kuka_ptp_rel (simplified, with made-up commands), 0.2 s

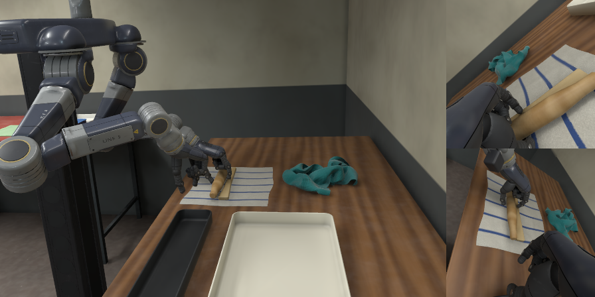R joints 85 58 -99 118 76 -65 -31, 363 -183 943, 0 0 -100, 47 88 0, 21, tips 15 21 125, 15 72 125, 7 43 74, -10 40 66, -22 39 59. L joints 35 -25 -56 113 -37 -48 20, 406 60 873, 24 0 -97, -97 -1 -24, 27, tips 15 -17 124, 15 -76 125, 7 -44 68, -10 -41 60, -22 -40 54. Torso joints 636. Base. Camera 639 -1202 1351, -16 95 -28, 99 15 -6

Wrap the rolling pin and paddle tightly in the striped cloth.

R: PTP_REL {A1 0.05, A2 0.00, A3 -0.02, A4 0.06, A5 -0.01, A6 0.00, A7 0.01}
R: GRIP(21.5)
L: PTP_REL {A1 -0.04, A2 -0.05, A3 0.04, A4 0.04, A5 -0.02, A6 0.03, A7 -0.01}
L: GRIP(28.0)
L: SET_middle({middle_x -1.0, middle_y 0.1, middle_z 5.0})
L: SET_ring({ring_x 0.1, ring_y -1.1, ring_z -1.5})
L: SET_little({little_x -0.5, little_y -0.2, little_z -0.1})
